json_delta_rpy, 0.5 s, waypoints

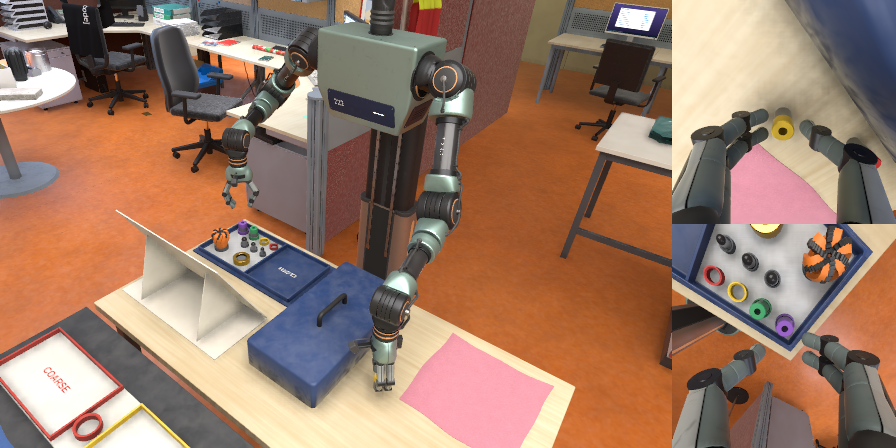R 274 -366 129, 0 0 -100, 62 -78 0, 40, tips 0 -29 146, 12 28 147, -12 28 147. L 515 373 39, 0 0 -100, -70 -72 0, 34, tips 0 26 146, 12 -25 146, -12 -25 146. Base. Camera 1192 714 966, -68 -49 -55, -61 79 4

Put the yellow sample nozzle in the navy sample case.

{"right": {"position": {"x": -0.2, "y": -0.1, "z": 0.0}, "grip": 0.32, "thumb": {"thumb_x": 0.0, "thumb_y": -0.1, "thumb_z": 0.0}, "index": {"index_x": 0.0, "index_y": 0.0, "index_z": -0.1}, "middle": {"middle_x": 0.0, "middle_y": 0.1, "middle_z": -0.1}}, "left": {"position": {"x": -1.0, "y": 0.7, "z": 0.3}, "grip": 0.18, "thumb": {"thumb_x": 0.0, "thumb_y": -7.0, "thumb_z": 0.0}, "index": {"index_x": 0.0, "index_y": 5.4, "index_z": 0.0}, "middle": {"middle_x": 0.0, "middle_y": 5.4, "middle_z": 0.0}}, "base": {"forward": 0.1, "left": 0.1, "turn_left": 0.0}}
